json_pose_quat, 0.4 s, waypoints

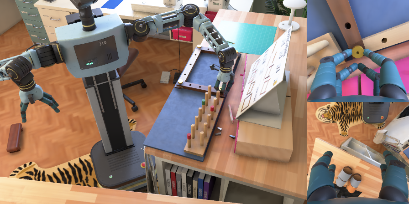R 401 -300 1218, 0 0 -100, 0 100 0, 112, tips 19 -66 131, 19 66 131, -19 66 131, -19 -66 131. L 362 571 971, 0 0 -100, -43 90 0, 21, tips 19 18 130, 19 -19 131, -19 -6 126, -19 6 127. Base. Camera 1396 -96 2049, -70 19 -69, 34 94 -9
{"right": {"position": [0.401, -0.300, 1.218], "rotation": [0.002, 0.000, -1.000, 0.001], "gripper": 0.112, "thumb": [0.019, -0.066, 0.131], "index": [0.019, 0.066, 0.131], "middle": [-0.019, 0.066, 0.131], "ring": [-0.019, -0.066, 0.131]}, "left": {"position": [0.362, 0.571, 0.971], "rotation": [0.001, -0.223, 0.975, -0.001], "gripper": 0.021, "thumb": [0.019, 0.018, 0.130], "index": [0.019, -0.019, 0.131], "middle": [-0.019, -0.006, 0.126], "ring": [-0.019, 0.006, 0.127]}, "base": [0.000, 0.000, 0.000]}

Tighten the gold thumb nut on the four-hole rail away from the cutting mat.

{"left": {"position": [0.359, 0.550, 0.971], "rotation": [0.001, 0.344, 0.939, -0.002], "gripper": 0.007, "thumb": [0.018, 0.006, 0.126], "index": [0.019, -0.001, 0.124], "middle": [-0.019, -0.003, 0.125], "ring": [-0.019, 0.002, 0.125]}}
